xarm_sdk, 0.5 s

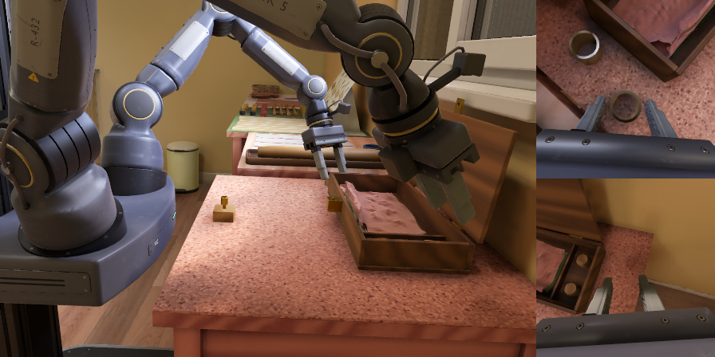R 600 -299 149, 55 20 -81, 34 -94 0, 37. L 548 246 31, 28 -37 -88, -80 -60 0, 57. Base. Camera 374 -779 314, 1 96 -28, 100 1 4
right.set_servo_cartesian([599.8, -299.5, 148.7, -179.8, -36.1, 19.6])
right.set_gripper_position(286)
left.set_servo_cartesian([547.6, 246.2, 31.4, -179.9, -27.9, -53.2])
left.set_gripper_position(442)
base.move(0.0, 0.0, 0.0)

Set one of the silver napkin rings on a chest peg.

right.set_servo_cartesian([599.7, -299.5, 148.7, -179.8, -36.1, 19.6])
left.set_servo_cartesian([547.3, 246.3, 31.7, -179.8, -27.9, -53.1])
left.set_gripper_position(288)
base.move(0.1, -0.1, 0.0)
